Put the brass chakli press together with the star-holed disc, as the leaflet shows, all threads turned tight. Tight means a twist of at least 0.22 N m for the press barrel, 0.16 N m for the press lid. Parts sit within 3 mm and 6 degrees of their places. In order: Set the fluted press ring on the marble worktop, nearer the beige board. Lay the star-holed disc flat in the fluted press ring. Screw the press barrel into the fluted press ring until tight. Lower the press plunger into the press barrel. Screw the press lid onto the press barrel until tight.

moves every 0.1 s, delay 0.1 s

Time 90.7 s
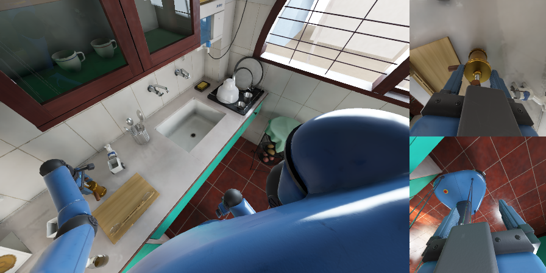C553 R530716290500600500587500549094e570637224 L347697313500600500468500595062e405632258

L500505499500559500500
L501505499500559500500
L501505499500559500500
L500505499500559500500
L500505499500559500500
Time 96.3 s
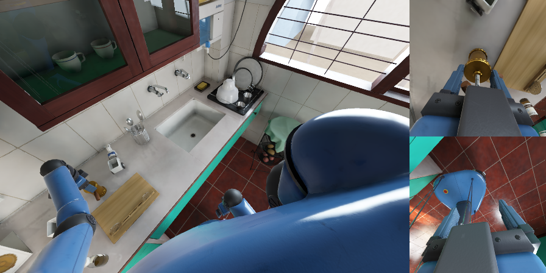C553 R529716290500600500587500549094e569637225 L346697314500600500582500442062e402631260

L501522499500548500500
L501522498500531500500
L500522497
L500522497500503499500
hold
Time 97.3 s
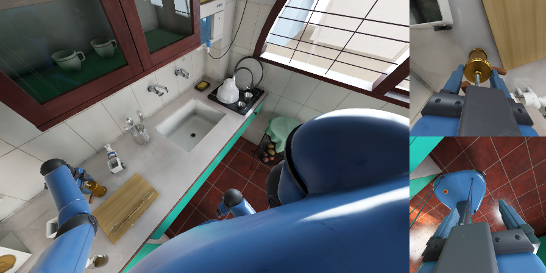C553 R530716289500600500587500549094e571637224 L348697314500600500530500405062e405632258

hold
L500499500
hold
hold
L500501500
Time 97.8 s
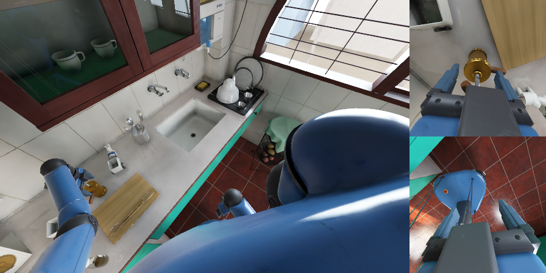C553 R530716290500600500587500549094e571637224 L348697314500600500530500404084e405632258

hold
hold
hold
L500489500
L499478500500500501500
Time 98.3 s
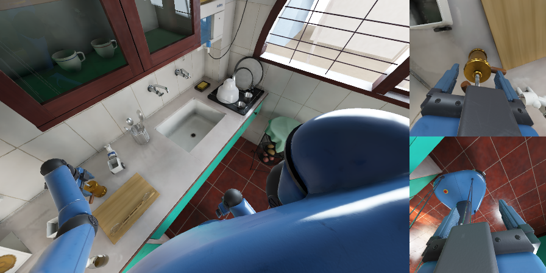C553 R530716290500600500587500549094e571637224 L348697314500600500529500404084e405632258

L499468501502500503500
L500461501504500504500
L503459498505500505500
L505462495505500505500
L506471494504500503500
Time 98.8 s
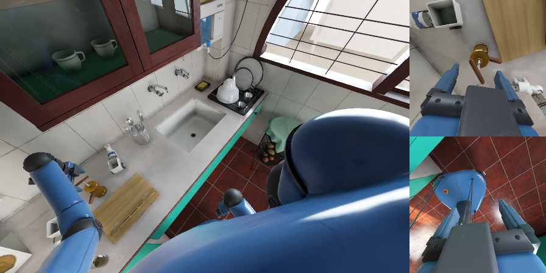C553 R530716290500600500587500549094e571637224 L348677313493600507529508405084e408635256

L506480494502500502500
L504490496501500501500
hold
hold
hold
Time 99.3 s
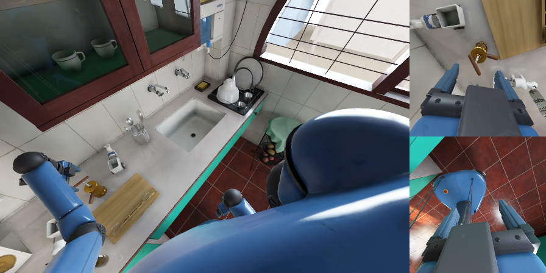C553 R530716290500600500587500549094e571637224 L351669311490599510529512405084e410638253

hold
hold
hold
hold
hold
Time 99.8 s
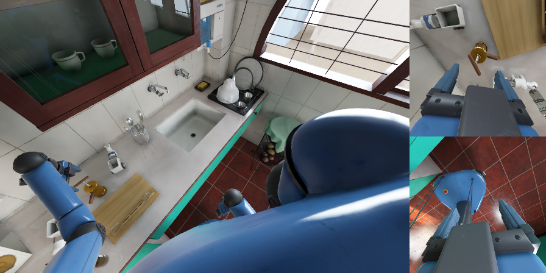C553 R530716290500600500587500549094e571637224 L350669311490599510529512405084e410638253

hold
hold
hold
hold
hold
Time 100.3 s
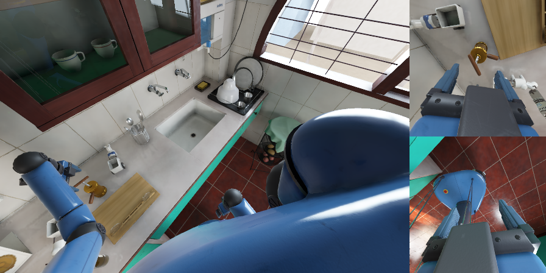C553 R530716290500600500587500549094e571637224 L350669311490599510529512405084e410638253

done
